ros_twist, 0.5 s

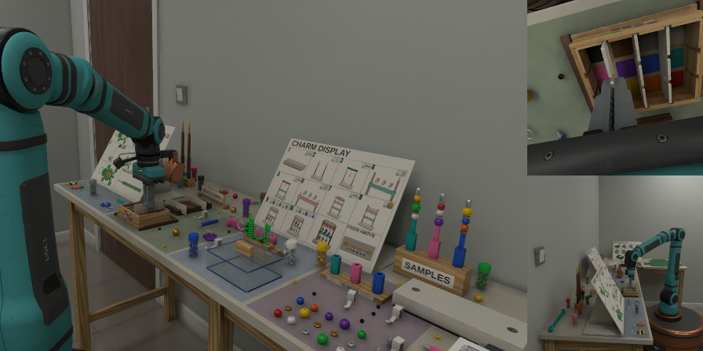R 472 274 859, 1 0 -100, 9 100 0, 2. Base. Camera -167 -714 1233, 74 63 -23, 65 -76 5

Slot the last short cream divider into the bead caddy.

twist: {linear: {x: 0.001, y: -0.001, z: -0.039}, angular: {x: 0.00, y: 0.01, z: 0.00}}
gripper: {position: 0.000}
cmd_vel: {linear: {x: 0.000, y: 0.000}, angular: {z: 0.000}}
